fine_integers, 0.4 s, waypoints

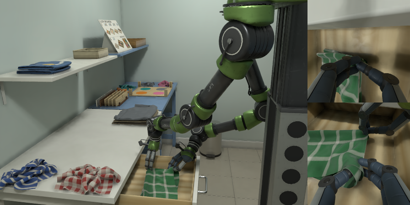R 363 -132 742, 69 18 -70, 30 -95 6, 0, tips 0 -5 142, 12 7 145, -12 6 145. L 480 -133 740, 13 50 -86, 0 -86 -50, 0, tips 0 4 142, 12 -5 144, -12 -6 144. Base. Camera 179 1081 1451, 21 -94 -28, -98 -21 -3
36256,-13168,74219,-28028,-4745,-11813,0,0,-470,14168,1152,701,14464,-1151,631,14471,48006,-13262,74027,-26097,472,-1713,0,0,435,14151,1151,-484,14371,-1152,-568,14365,0,0,0

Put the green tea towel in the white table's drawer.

36137,-14626,73152,-28179,-4674,-11420,0,0,1218,13176,1152,-779,13756,-1152,-871,13729,48028,-14722,73129,-25811,482,-1732,0,0,-1135,13305,1151,853,13690,-1152,694,13748,0,20,3
